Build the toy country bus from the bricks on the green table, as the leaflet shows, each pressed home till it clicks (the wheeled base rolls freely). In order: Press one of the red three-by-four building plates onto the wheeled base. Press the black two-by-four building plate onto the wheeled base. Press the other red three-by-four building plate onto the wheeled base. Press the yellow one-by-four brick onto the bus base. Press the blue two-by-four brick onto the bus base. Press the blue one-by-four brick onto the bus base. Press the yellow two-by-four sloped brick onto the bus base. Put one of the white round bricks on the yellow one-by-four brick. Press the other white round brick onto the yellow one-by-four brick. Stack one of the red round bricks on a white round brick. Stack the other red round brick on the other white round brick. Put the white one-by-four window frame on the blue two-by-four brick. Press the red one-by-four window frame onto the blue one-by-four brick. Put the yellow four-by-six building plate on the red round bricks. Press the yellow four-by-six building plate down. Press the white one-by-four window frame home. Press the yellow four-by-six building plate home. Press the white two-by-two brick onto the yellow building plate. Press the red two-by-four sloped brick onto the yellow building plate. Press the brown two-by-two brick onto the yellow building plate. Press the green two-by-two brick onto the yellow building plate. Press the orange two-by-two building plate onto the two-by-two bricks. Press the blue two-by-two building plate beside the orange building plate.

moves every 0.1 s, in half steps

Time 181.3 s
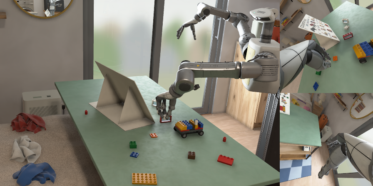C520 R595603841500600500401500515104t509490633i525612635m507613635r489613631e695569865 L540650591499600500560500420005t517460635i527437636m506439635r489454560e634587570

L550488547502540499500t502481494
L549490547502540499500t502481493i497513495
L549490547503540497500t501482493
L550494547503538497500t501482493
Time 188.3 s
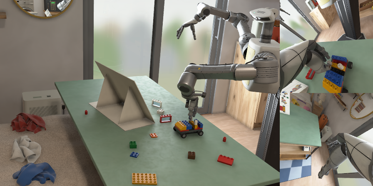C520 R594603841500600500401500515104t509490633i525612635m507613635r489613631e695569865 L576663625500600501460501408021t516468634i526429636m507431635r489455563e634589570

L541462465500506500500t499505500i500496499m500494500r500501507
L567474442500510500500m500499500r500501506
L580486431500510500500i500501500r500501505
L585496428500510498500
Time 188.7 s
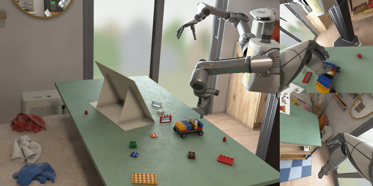C520 R595603841500600500401500515104t509490633i525612635m506613635r489613631e695569865 L588658615499600500455500411027t515471634i526427635m507428635r489456570e647578568

L585504428500512498500
L580512431499512498500
L575526436499512498500
L560538448500510498500
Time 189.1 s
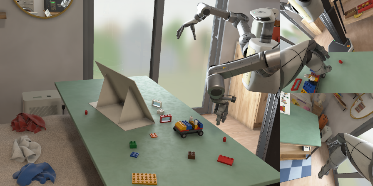C520 R595603841500600500401500515104t509490633i525612635m507613635r489613631e695570865 L608660600499600500447500415027t515471634i526428635m507428635r489456571e659567570

L535546467500508498500
L514540483
L502524492
hold
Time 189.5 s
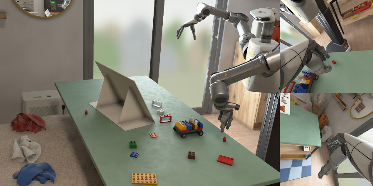C520 R594603841500600500401500515104t509490633i525612635m507613635r489613631e695570865 L611666597500600500445500417027t515471634i526428635m507428635r489456571e659567570

hold
hold
hold
L506520508
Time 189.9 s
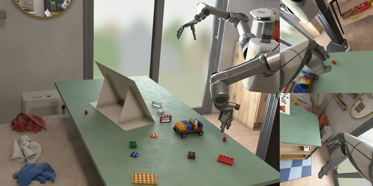C520 R595603841500600500401500515104t509490633i525612635m507613635r489613631e695570865 L612666597500600500445500416027t515471634i526428635m507428635r489456571e659567570

L517538516
L517556514
L508564508
L502560500
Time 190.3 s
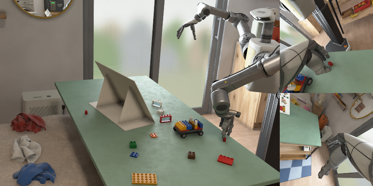C520 R595603841500600500401500515104t509490633i525612635m507613635r489613631e695570865 L615678600500600500445500417027t515471634i526428635m507428635r489456571e657570569

L497544497
L497524497
hold
hold
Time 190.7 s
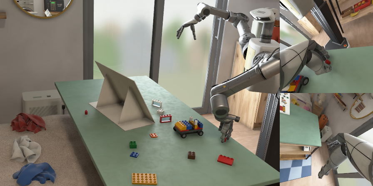C520 R595603841500600500401500515104t509490633i525612635m507613635r489613631e695570865 L615682600500600500445500416027t515471634i526428635m507428635r489456571e655573568

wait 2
Lt500499500
L498504500t501496500i500503500m500504500
Lt501496500
Lt501496500i500504500m500504500
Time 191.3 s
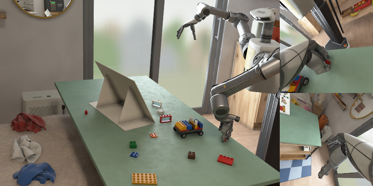C520 R594603841500600500401500515104t509490633i525612635m507613635r489613631e695570865 L615682600500600500445500417021t516468634i526430635m507431635r489456571e655573568

L499500498t501496500i500504500m500504500
L497498497m500504500
L497494497t501497500i500504500m500504500
L497490497t501497500i500504500m500504500
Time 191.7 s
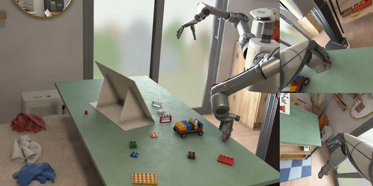C520 R594603841500600500401500515104t509490633i525612635m507613635r489613631e695570865 L615681600500600500445500416012t516464634i526434635m507436635r489456571e655573568

L499484498t501497500i500504500m500504500
L499480498t500501500i500504500m500499500
L497482497t500499500i499500500m500501500
L496486499t501492498i499502499m500503499r500500499
